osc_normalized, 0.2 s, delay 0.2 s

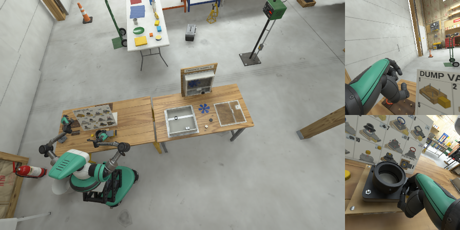R 457 -28 64, 11 16 -98, 98 -15 8, 0, tips 18 37 104, 20 53 107, 7 44 72, -10 40 63, -21 39 57. L 594 325 271, 66 18 -72, -38 -75 -54, 13, tips 17 -27 106, 17 -67 108, 7 -44 74, -10 -40 66, -21 -39 60. Base. Camera -25 -989 1757, 44 10 -89, 10 -99 -7

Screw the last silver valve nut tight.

[-0.007, 0.004, -0.004, 0.002, -0.005, -0.132, 1.00, 0.000, 0.000, 0.000, 0.000, 0.000, 0.000, 0.001, 0.002, -0.014, 0.001, 0.000, -0.016, -0.005, 0.001, -0.009, 0.000, 0.000, 0.000, 0.000, 0.000, 0.000, 0.72, 0.000, 0.000, 0.000, 0.000, 0.000, 0.000, 0.000, 0.000, 0.000, 0.000, 0.000, 0.000, 0.000, 0.000, 0.000, 0.000, 0.000, 0.000]
